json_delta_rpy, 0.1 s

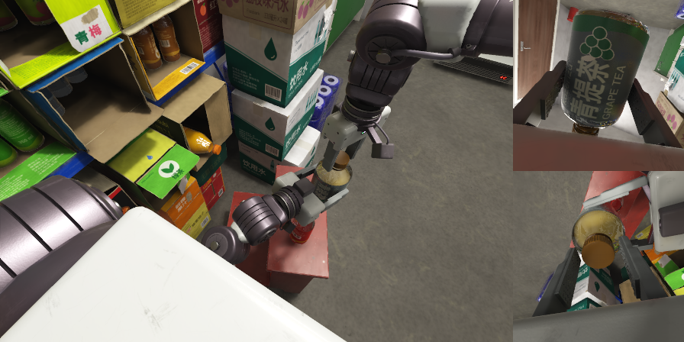R 480 60 866, 0 0 -100, -89 46 0, 53. L 478 59 790, 89 -36 -26, 37 93 0, 79. Camera 115 39 1298, 48 30 -83, 53 -85 0

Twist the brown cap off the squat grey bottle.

{"left": {"grip": 0.70}}
